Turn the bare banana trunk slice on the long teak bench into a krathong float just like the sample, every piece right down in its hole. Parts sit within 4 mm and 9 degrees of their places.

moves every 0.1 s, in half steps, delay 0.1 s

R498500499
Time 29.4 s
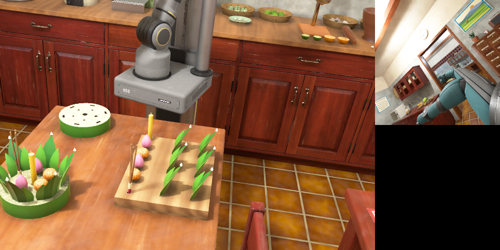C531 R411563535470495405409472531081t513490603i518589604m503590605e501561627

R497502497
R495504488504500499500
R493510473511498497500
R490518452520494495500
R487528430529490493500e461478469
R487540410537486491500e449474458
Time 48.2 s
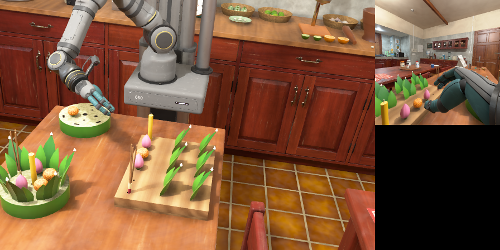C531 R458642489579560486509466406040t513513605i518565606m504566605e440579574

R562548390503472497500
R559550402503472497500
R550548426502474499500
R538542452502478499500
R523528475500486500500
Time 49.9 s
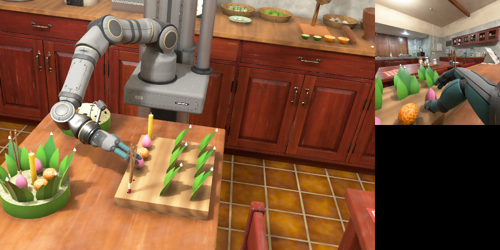C531 R476661467581557509532468411040t513513605i518565606m504566605e444605550

R508514500
hold
hold
Rt500504500i500497500m500497500
Rt500506500i500494500m500495500
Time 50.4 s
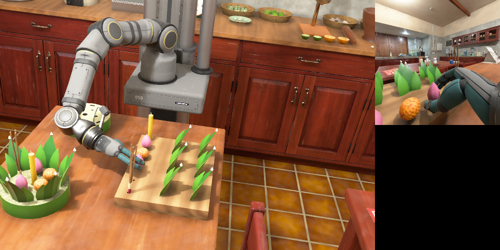C531 R478663467581557509532468411039t513514605i518565606m504565605e444606550

Rm500495500
Rt500505500i500494500m500495500
Rt500505500i500494500m500495500
Rt500505500i500494500m500495500
Rt500501500i500499500m500495500
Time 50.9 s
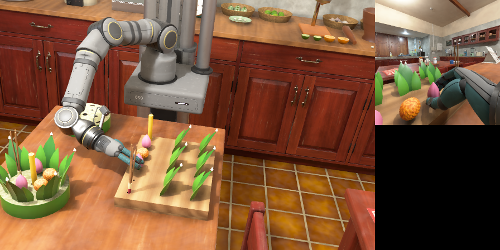C531 R478663467581557509532468411024t513520605i518557606m504558605e444606550

Rm500495500
Rm500495500
Rt500507499i500494499m500500499
R499498502t500510498i500493499m500500499
R499492502t500509498i500495499
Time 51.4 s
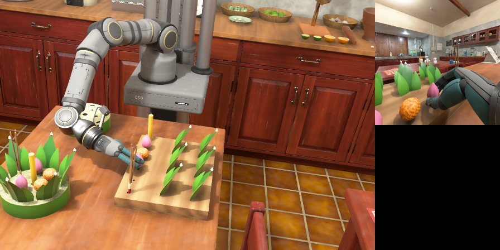C531 R478663467581557509532468411022t513520605i518556606m504554605e444606550

R498484499i500494498m500498499
R498474499
R500468500
R500464500
R500462500
